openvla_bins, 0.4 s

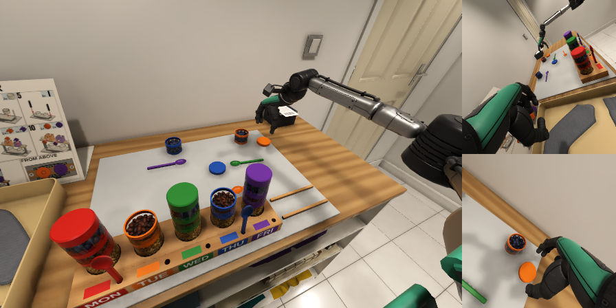R 132 -110 689, -7 79 62, -42 -58 70, 69, tips 15 5 124, 24 88 125, 7 89 126, -10 40 66, -21 39 60. L -539 56 253, 13 67 74, -71 58 -40, 16, tips 17 -25 106, 17 -68 108, 6 -43 74, -10 -40 66, -22 -39 59. Base. Head -23 31. Camera 440, 5 -78 -62

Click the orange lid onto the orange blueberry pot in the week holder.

134 140 153 128 132 132 183 128 128 128 128 128 128 128 128 128 128 128 128 128 128 128 128 128 128 128 128 128 42 128 128 128 128 128 128 128 128 128 128 128 128 128 128 128 128 128 128 128 128
